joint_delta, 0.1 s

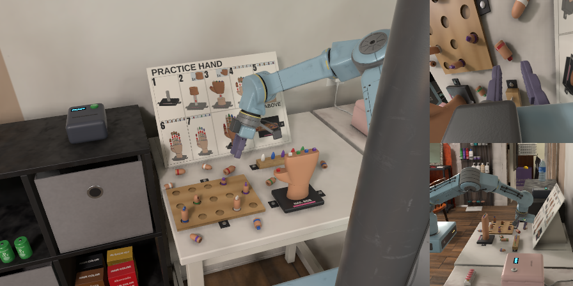R joints 33 64 59 90 -49 69 -78, 595 69 58, -20 39 -90, 97 -3 -23, 28. Torso joints 471. Base. Camera -216 359 608, 83 -23 -51, -28 -96 -3

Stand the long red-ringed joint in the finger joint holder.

R523530539497469523306500 B500500500
